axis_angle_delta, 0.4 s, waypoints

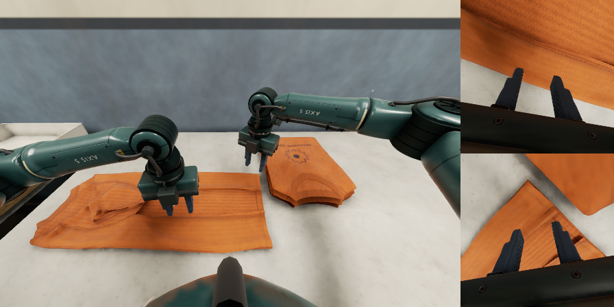R 496 -83 908, -1 0 -100, -57 -82 0, 40. L 335 125 906, 0 1 -100, 14 -99 -1, 39. Base. Head 0 38. Camera 116 0 1252, 79 0 -61, 0 -100 0

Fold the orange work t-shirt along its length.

right position: 1.4 -1.0 -1.6; rotation: 0.00 -0.01 1.00 25.7
left position: -1.9 -14.3 -1.9; rotation: -0.05 0.00 -1.00 7.9
base: 0.0 0.0 0.0
